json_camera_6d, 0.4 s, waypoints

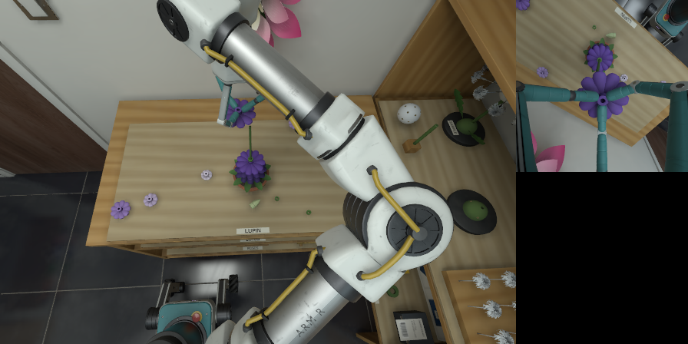R -46 -132 579, -3 40 92, -99 12 -8, 13, tips 0 -12 167, 12 7 167, -11 6 167. Base. Camera 1587, 2 -40 -91
{"arm": {"position": [-0.046, -0.132, 0.579], "rotation": [0.143, 0.910, -0.389, -0.989, 0.121, -0.081], "gripper": 0.013, "thumb": [0.000, -0.012, 0.167], "index": [0.012, 0.007, 0.167], "middle": [-0.011, 0.006, 0.167]}, "base": [0.000, 0.000, 0.000]}

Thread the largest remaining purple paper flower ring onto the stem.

{"arm": {"position": [-0.020, -0.116, 0.564], "rotation": [0.144, 0.907, -0.396, -0.989, 0.122, -0.078], "gripper": 0.000, "thumb": [0.000, -0.010, 0.166], "index": [0.009, 0.004, 0.166], "middle": [-0.008, 0.004, 0.166]}, "base": [0.000, 0.000, 0.000]}
